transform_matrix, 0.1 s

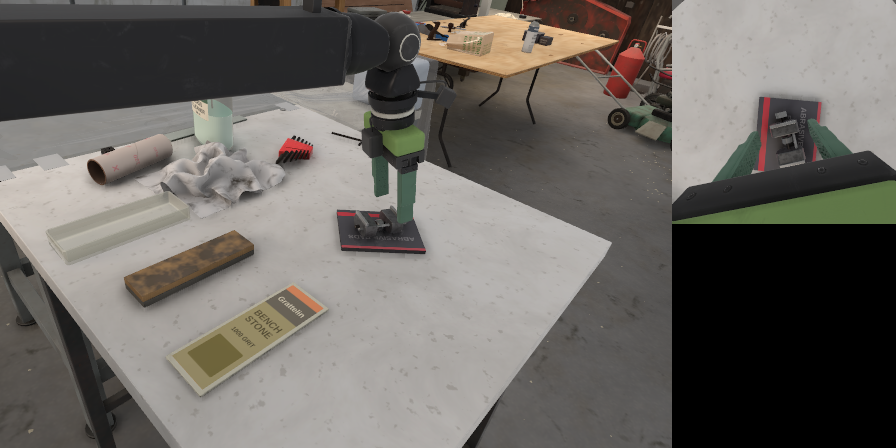R 557 -794 63, 7 -18 -98, -94 -34 0, 74. Camera -84 -641 433, 83 -8 -55, -3 -99 10
matrix: 0.337 -0.939 0.068 0.557 -0.922 -0.343 -0.180 -0.794 0.192 -0.002 -0.981 0.063; gripper: 0.074

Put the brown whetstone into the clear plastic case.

matrix: 0.354 -0.933 0.065 0.551 -0.917 -0.360 -0.173 -0.780 0.184 0.002 -0.983 0.062
